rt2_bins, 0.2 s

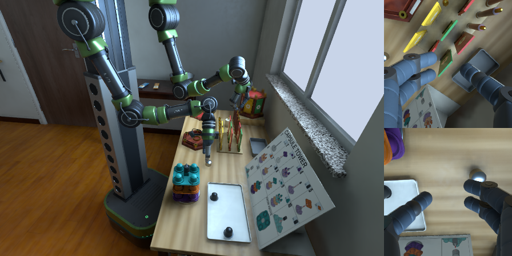R 493 -9 119, 0 2 -100, -50 86 2, 38, tips 0 -28 145, 12 27 147, -12 27 147. L 514 294 262, -9 5 -99, 49 87 0, 28, tips 0 24 146, 12 -22 147, -12 -22 146. Base. Camera 809 -675 722, -44 73 -53, 85 53 3

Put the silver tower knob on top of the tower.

0 122 153 108 126 127 134 178 128 128 128 128 128 128 128 128 128 128 128 128 128 128 128 196 128 128 128 128 128 128 128 128 128 128 128 128
